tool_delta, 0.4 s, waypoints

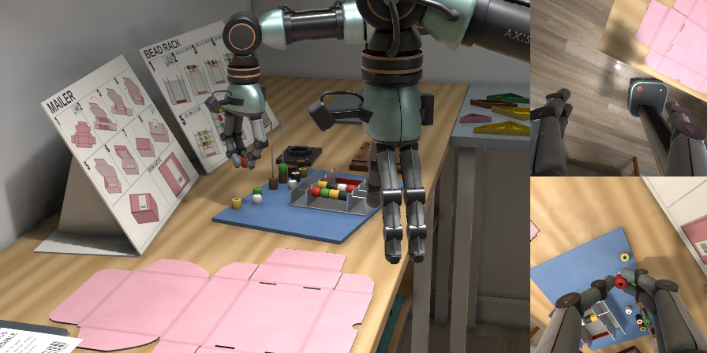R -47 492 1568, 0 100 0, -66 0 75, 7, tips 0 -12 145, 12 11 146, -12 12 146. L 121 338 856, 0 100 0, -8 0 100, 126, tips 0 75 145, 12 -74 147, -12 -74 147. Base. Camera 599, -1 32 95, 100 2 0

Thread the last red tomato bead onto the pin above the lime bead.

R429530442500500511493t500508497i500494497m500494498 L500500500500500500500 B500500500
